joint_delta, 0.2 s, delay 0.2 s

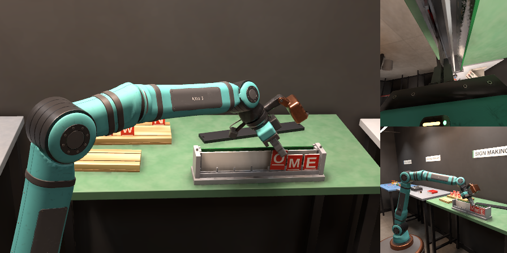R joints 69 11 90 -27 50 47, 283 -792 100, -14 -59 -79, 97 -23 0, 3. Base. Camera -909 -57 826, 85 -32 -43, -33 -94 3

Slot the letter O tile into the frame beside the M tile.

R497496527476473526497 B500500500
